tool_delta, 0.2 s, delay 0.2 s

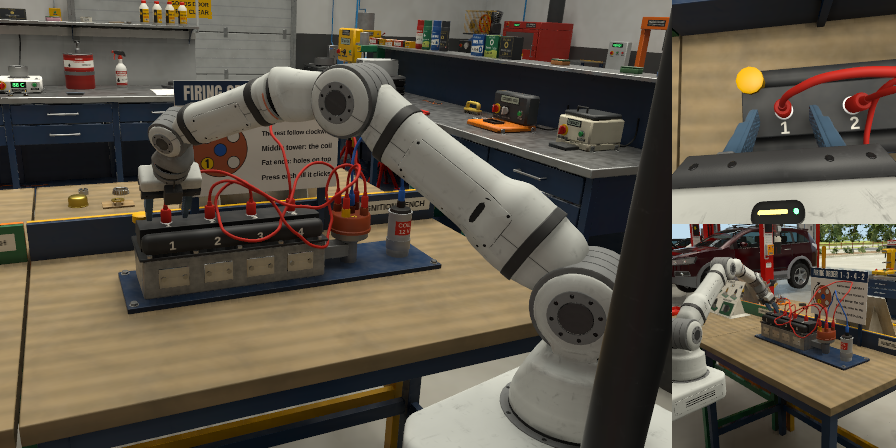R -325 384 1161, -23 83 51, 91 0 41, 59. Base. Camera 559, 1 32 95, 100 -4 0

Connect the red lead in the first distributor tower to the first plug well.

R452502444
